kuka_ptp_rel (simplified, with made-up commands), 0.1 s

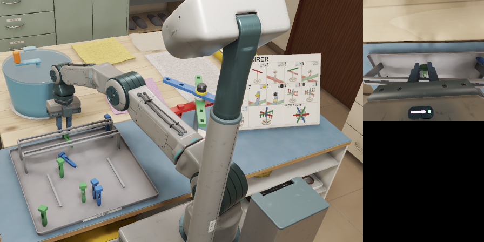R joints -12 73 3 41 3 71 11, 725 179 882, -11 8 -99, 0 -100 -8, 21. Torso joints 588. Base. Camera -498 534 1901, 65 -46 -60, -51 -85 10

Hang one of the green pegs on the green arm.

PTP_REL {A1 -0.10, A2 0.32, A3 0.19, A4 -0.92, A5 -0.78, A6 0.68, A7 -2.50}
GRIP(0.0)
